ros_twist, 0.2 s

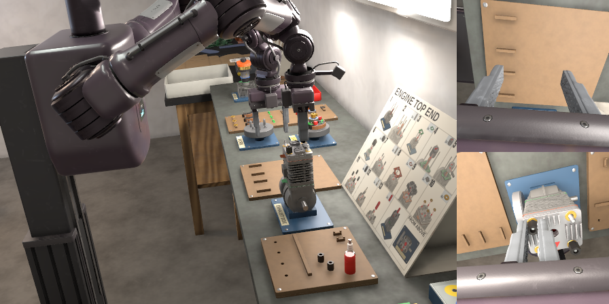R 499 28 191, 0 0 -100, -11 -99 0, 11. L 454 255 129, 0 0 -100, 100 1 0, 69. Base. Camera 278 -1108 630, 3 93 -38, 99 -8 -11

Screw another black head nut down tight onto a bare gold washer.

right_twist: {linear: {x: 0.000, y: -0.002, z: 0.000}, angular: {x: 0.00, y: 0.00, z: -2.05}}
right_gripper: {position: 0.000}
left_twist: {linear: {x: 0.000, y: 0.000, z: 0.000}, angular: {x: 0.00, y: 0.00, z: 0.00}}
left_gripper: {position: 0.069}
cmd_vel: {linear: {x: 0.000, y: 0.000}, angular: {z: 0.00}}
